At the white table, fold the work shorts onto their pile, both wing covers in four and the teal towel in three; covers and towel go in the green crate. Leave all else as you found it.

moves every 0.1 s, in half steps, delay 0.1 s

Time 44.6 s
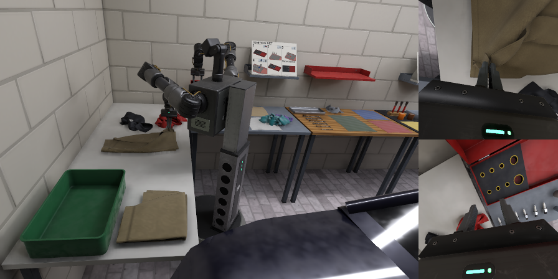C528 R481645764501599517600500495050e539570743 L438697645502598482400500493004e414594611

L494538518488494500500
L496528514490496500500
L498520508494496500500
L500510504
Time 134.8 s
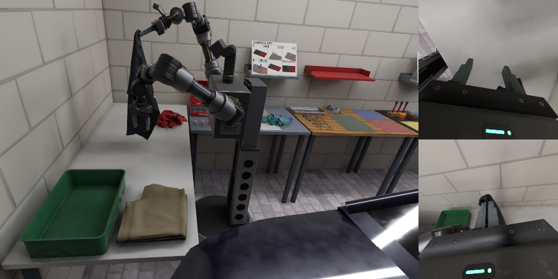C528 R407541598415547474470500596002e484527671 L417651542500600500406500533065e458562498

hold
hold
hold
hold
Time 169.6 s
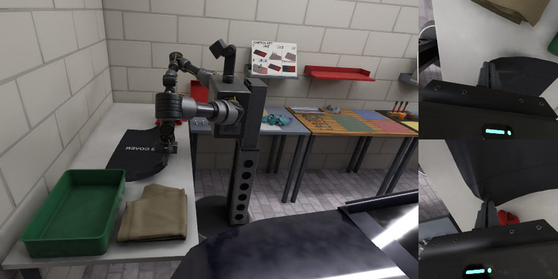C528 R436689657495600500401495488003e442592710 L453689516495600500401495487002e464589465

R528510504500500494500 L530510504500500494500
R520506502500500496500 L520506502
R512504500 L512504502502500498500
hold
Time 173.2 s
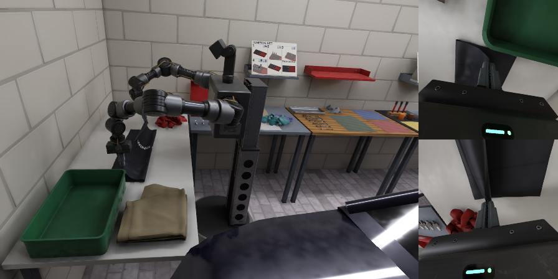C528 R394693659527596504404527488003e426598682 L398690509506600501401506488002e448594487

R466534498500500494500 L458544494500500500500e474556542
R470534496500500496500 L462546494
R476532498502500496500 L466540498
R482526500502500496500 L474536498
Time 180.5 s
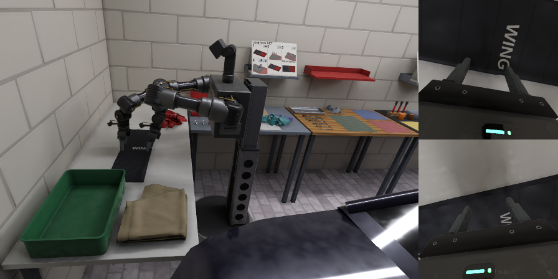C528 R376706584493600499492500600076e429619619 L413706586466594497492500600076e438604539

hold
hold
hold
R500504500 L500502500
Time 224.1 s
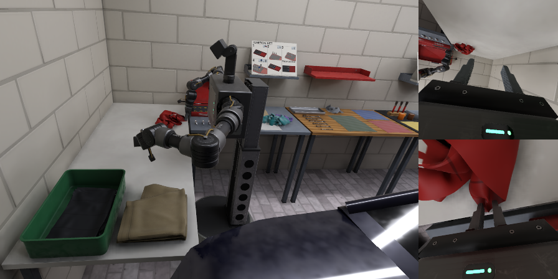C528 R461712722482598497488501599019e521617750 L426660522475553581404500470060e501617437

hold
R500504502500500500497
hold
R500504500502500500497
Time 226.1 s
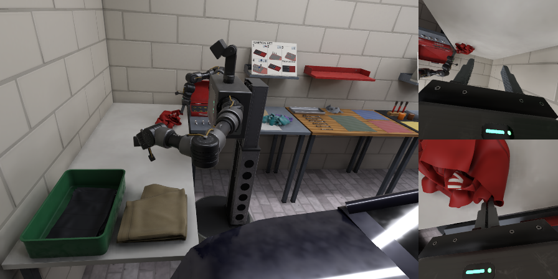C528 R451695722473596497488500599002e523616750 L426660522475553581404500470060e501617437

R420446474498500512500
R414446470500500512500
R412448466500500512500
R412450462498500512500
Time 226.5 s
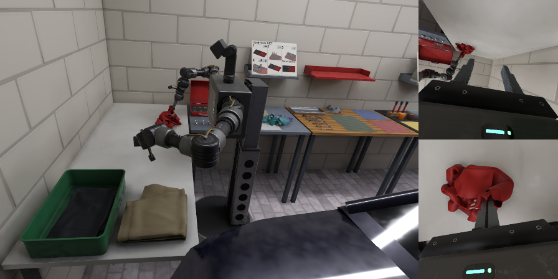C528 R433683716465593496488500599002e511615750 L426660522475553581405500470060e501617437

R414448460498500512500
R418444456500500512500
R426438454500500514500
R432432450498500514500e438476482
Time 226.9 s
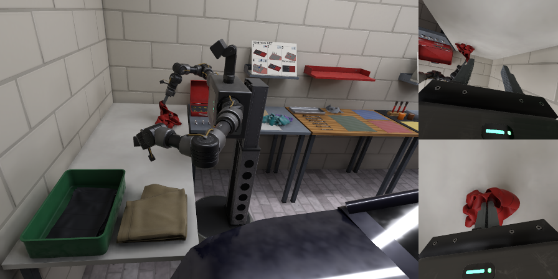C528 R416672706457590495488500599002e494613748 L426660522475553581405500470060e501617437

R442428444498498514500e444468482
R450426438498496514500e442470478
R456430432498496514500e442470474
R458432428498496512500e444452470
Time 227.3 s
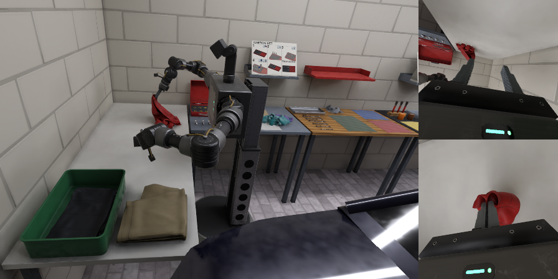C528 R404657694448585492486500599002e481608743 L426660522475553581405500470060e501617437

R460432426498498512500e448436466
R464432424498498512500e454426462
R470434420498496512500e460422458
R472432420498496512500e466416454
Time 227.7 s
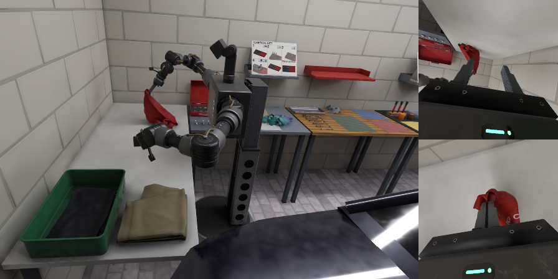C528 R396642678441580490484500599002e470595736 L426660522475553581404500470060e501617437

R476432422498496512500e470418448
R478432422498496512500e468430444
R482432422498496512500e472440446
R484428420498498512500e480430442
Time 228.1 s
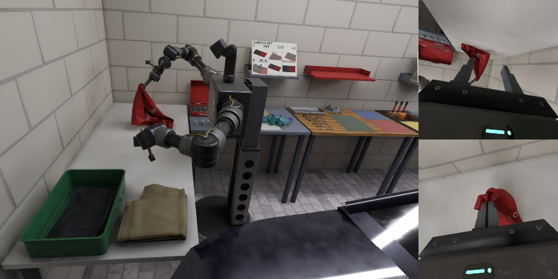C528 R391628661435575488482500598002e463578725 L426660522475553581405500470060e501617437

R488426422498498512500e486430440
R494424424498496512500e490438444
R500420428498496512500
R502418432498496512500
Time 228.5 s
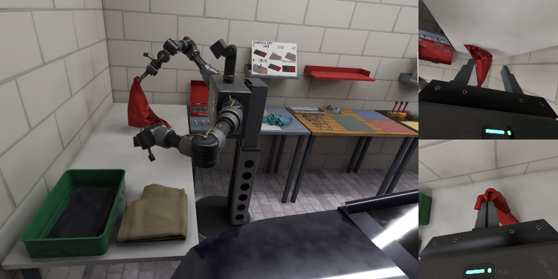C528 R390612644429569485480500598002e460564713 L426660522475553581404500470060e501617437

R506418434498496512500e512442448
R508416434496496510500e526434446
R512412436498496510500e526438446
R514412438498496510500e520450450
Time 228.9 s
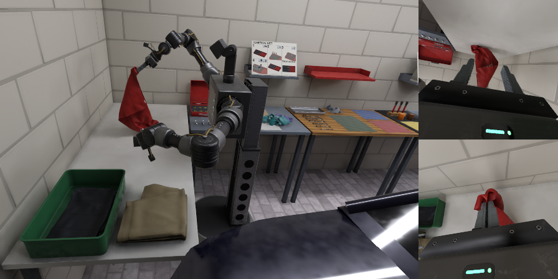C528 R391594630424563482477500597002e462551701 L426660522475553581404500470060e501617437

R514414440498496510500e520458452
R514414442496496510500e522460452
R518412442498496510500
R522410442498496510500
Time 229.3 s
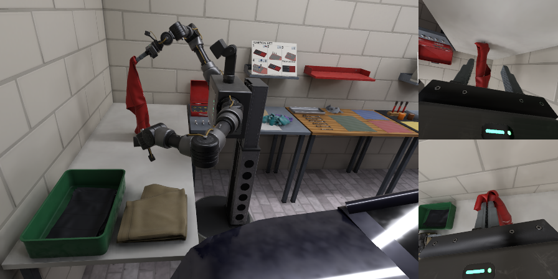C528 R394576618421557479475500597002e467542691 L426660522475553581404500470060e501617437

R526412446498496508500
R524418452498496508500
R522428460498498508500
R522434464498498508500
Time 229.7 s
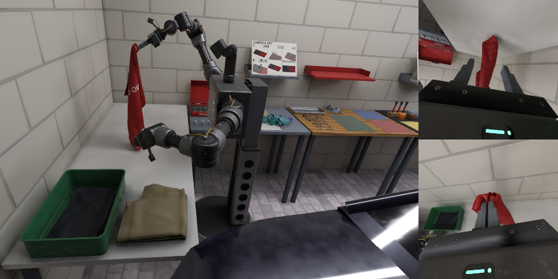C528 R400558607418552476472500596002e473534681 L426660522475553581405500470060e501617437

R522442470498498506500
R520450474498498506500e528482474
R518458478
R514466484500498504500
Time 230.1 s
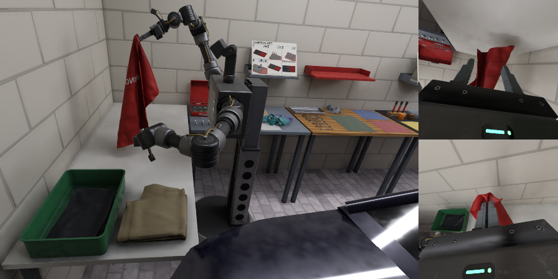C528 R404547600416548475471500596002e478530674 L426660522475553581405500470060e501617437

R510474488 L500500500
R506482492498500502500
R504490496
hold
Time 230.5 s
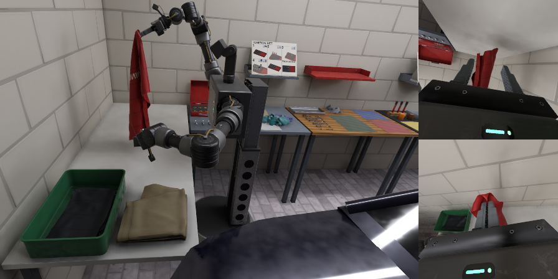C528 R406542598416547474471500596002e481528671 L426660522475553581404500470060e501617437

hold
hold
hold
hold
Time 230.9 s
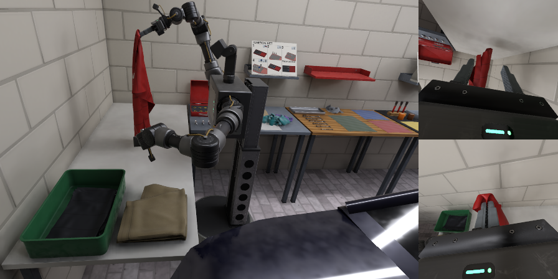C528 R406541598416547474471500596002e482528671 L426660522475553581404500470060e501617437

hold
hold
hold
hold
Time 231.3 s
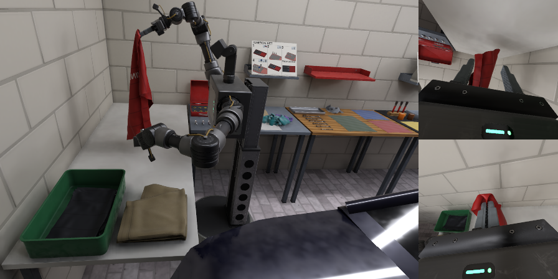C528 R406541598416547474471500596002e482528671 L426660522475553581405500470060e501617437

hold
hold
hold
hold
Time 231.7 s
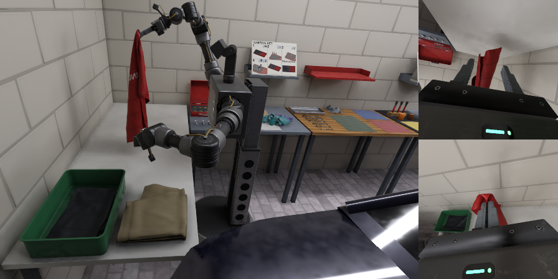C528 R406542598416547474471500596002e482528671 L426660522475553581405500470060e501617437

hold
hold
hold
hold
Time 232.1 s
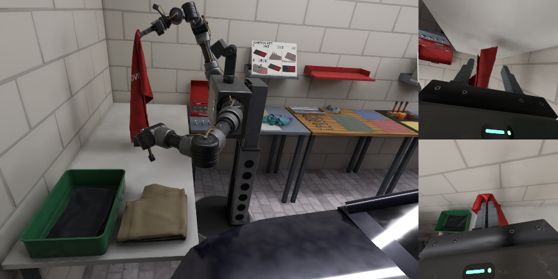C528 R406541598416547474471500596002e482528671 L426660522475553581404500470060e501617437

hold
hold
hold
hold
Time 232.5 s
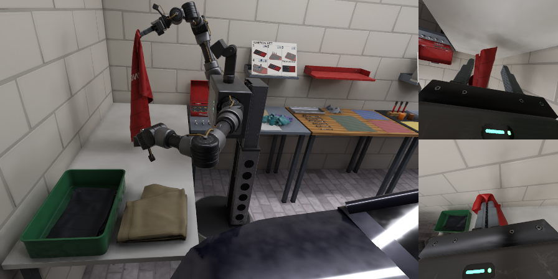C528 R406541598416547474471500596002e482528671 L426660522475553581404500470060e501617437

hold
hold
hold
hold
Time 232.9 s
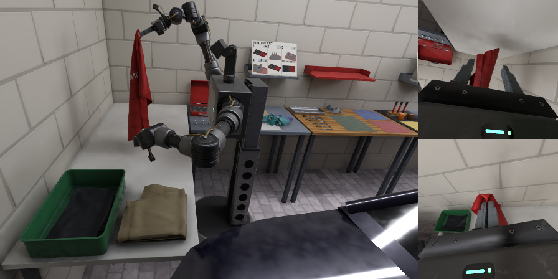C528 R406541598416547474471500596002e482528671 L426660522475553581404500470060e501617437

hold
hold
hold
hold
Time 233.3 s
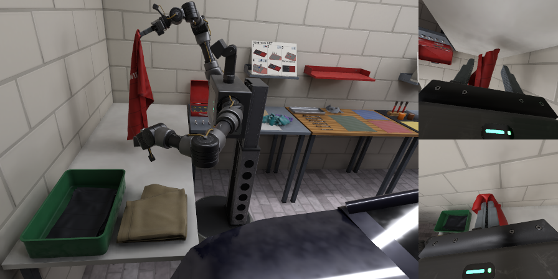C528 R406541598416547474471500596002e482528671 L426660522475553581404500470060e501617437

hold
hold
hold
hold
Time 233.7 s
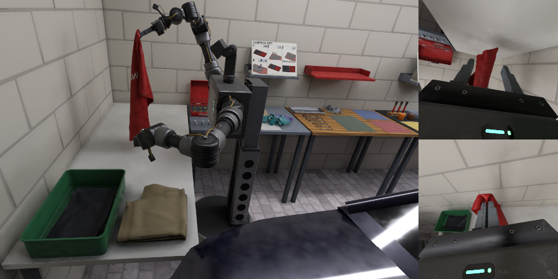C528 R406541598416547474471500596002e482528671 L426660522475553581404500470060e501617437

hold
hold
hold
hold
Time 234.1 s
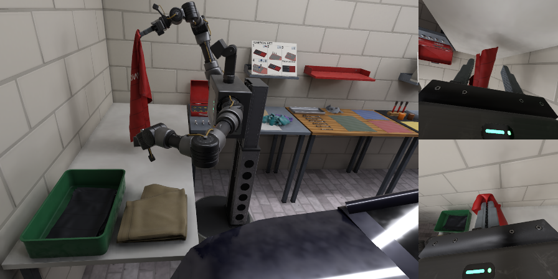C528 R406541598416547474471500596002e482528671 L426660522475553581404500470060e501617437

hold
hold
hold
hold
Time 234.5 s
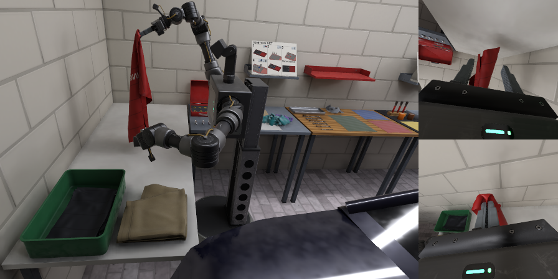C528 R406541598416547474471500596002e482528671 L426660522475553581404500470060e501617437

hold
hold
hold
hold
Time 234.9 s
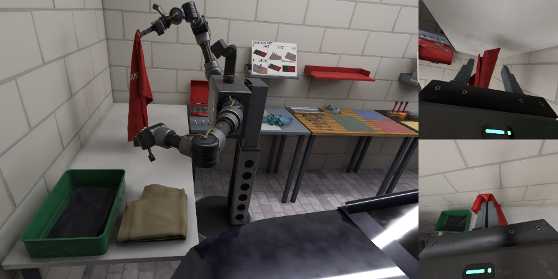C528 R406541598416547474471500596002e482528671 L426660522475553581404500470060e501617437

hold
hold
hold
hold
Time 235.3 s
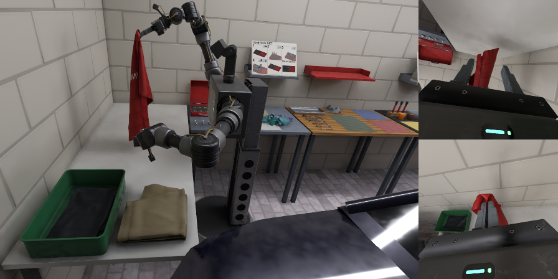C528 R406541598416547474471500596002e482528671 L426660522475553581404500470060e501617437

hold
hold
hold
hold
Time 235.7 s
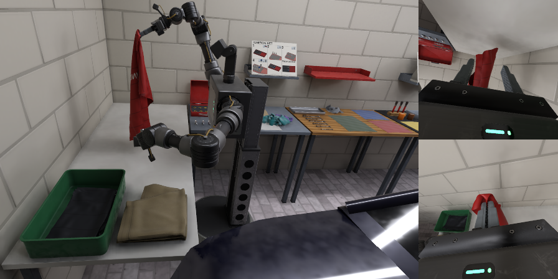C528 R406541598416547474471500596002e482528671 L426660522475553581404500470060e501617437

hold
hold
hold
hold
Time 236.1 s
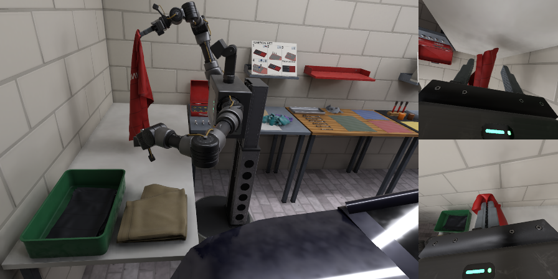C528 R406541598416547474471500596002e482528671 L426660522475553581404500470060e501617437

hold
hold
hold
hold
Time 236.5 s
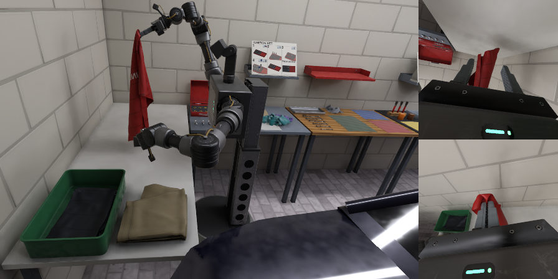C528 R406541598416547474471500596002e482528671 L426660522475553581404500470060e501617437

hold
hold
hold
hold
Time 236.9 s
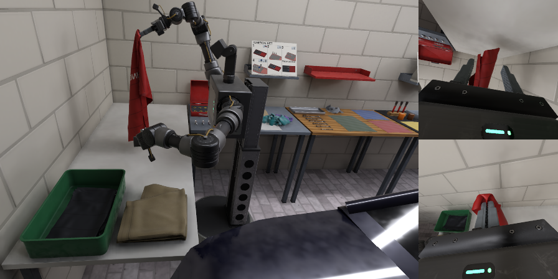C528 R406541598416547474471500596002e482528671 L426660522475553581404500470060e501617437

hold
hold
hold
hold
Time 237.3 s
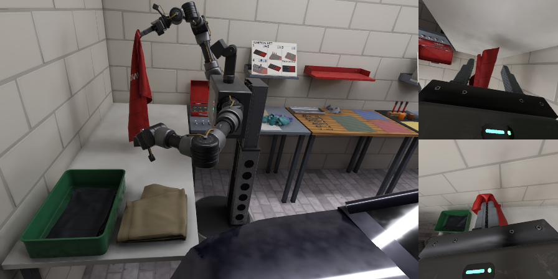C528 R406541598416547474471500596002e482528671 L426660522475553581404500470060e501617437

hold
hold
hold
hold
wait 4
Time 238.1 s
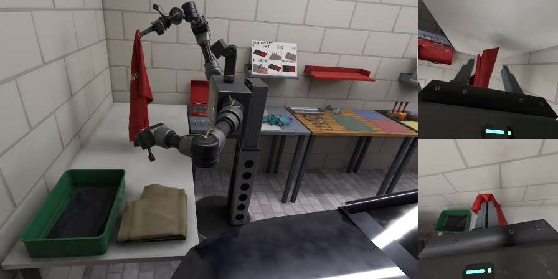C528 R406541598416547474471500596002e482528671 L426660522475553581404500470060e501617437

hold
hold
hold
hold
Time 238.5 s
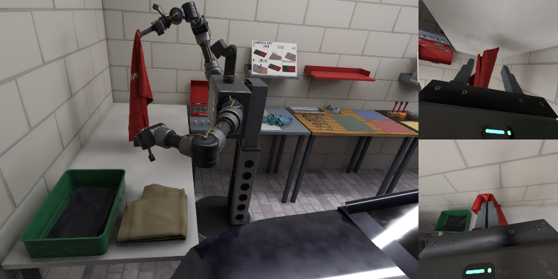C528 R406541598416547474471500596002e482528671 L426660522475553581404500470060e501617437

hold
hold
hold
hold
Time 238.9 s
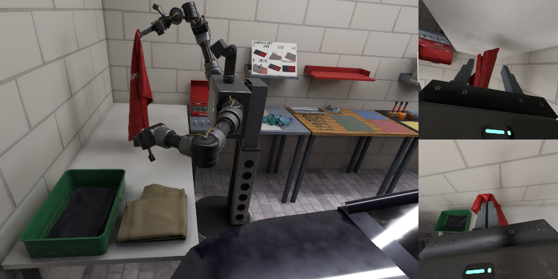C528 R406541598416547474471500596002e482528671 L426660522475553581404500470060e501617437

hold
hold
hold
hold
L496500510500504500476
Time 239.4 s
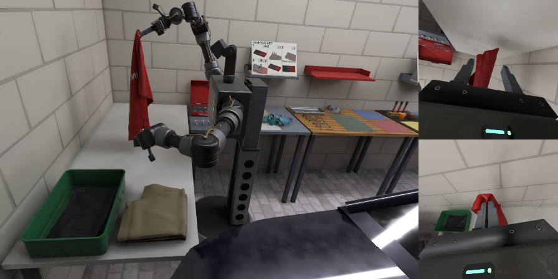C528 R406541598416547474471500596002e482528671 L426660522475553581404500470060e501617437

L492502522502508500500
L488504536504512500500
L484506548506514500500
L478508560508518500500
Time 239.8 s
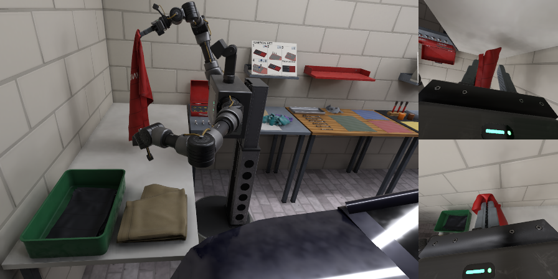C528 R406541598416547474471500596002e482528671 L424661526479552583403500475036e496618439

L476508568508522500500
L474510576510526500500
L472510580510526500500
L472510582510526500500
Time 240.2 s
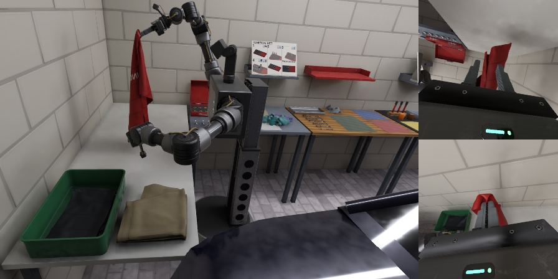C528 R406541598416547474471500596002e482528671 L419663540493546588400501491036e481621447

L472510580510526500500
L474510576510526500500
L474510572508524500500
L478508562508520500500
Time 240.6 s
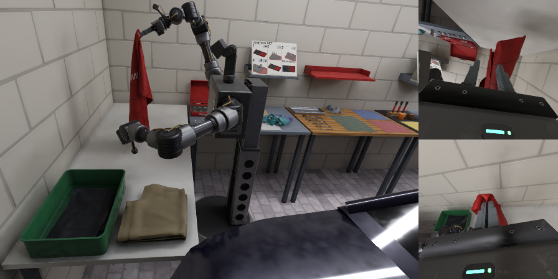C528 R406541598416547474471500596002e482528671 L413665557511539591401501511036e464624461

L482504550506516500500
L488504536504512500500
L490502526504508500500
L496502514502504500500
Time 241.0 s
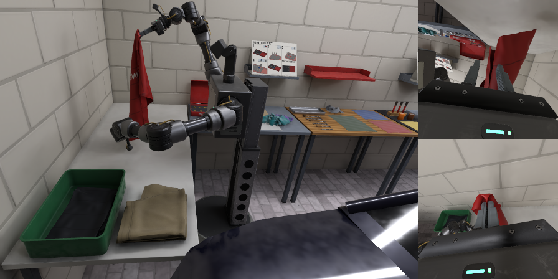C528 R406542598416547474471500596002e482528671 L408666568523535591403501524036e453625475

hold
hold
hold
hold
